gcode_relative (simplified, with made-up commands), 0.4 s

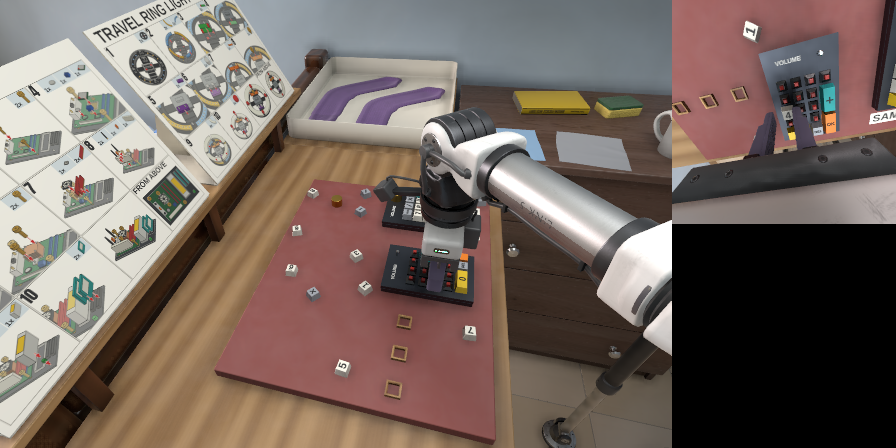R 596 67 935, -1 1 -100, 2 -100 -1, 24. Camera 606 467 1387, 25 -70 -67, -96 -29 -6

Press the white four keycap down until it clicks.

G91 G1 X-0.9 Y7.9 Z-11.0
